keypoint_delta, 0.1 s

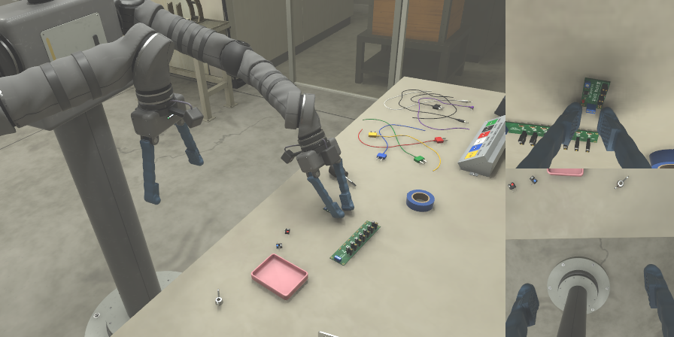R -197 464 687, 0 100 0, -50 0 -87, 124. L 151 648 776, 34 87 -37, 74 0 68, 20. Camera 1490, -5 55 83, 100 9 0

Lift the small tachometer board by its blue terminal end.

L500501500492499491509499507
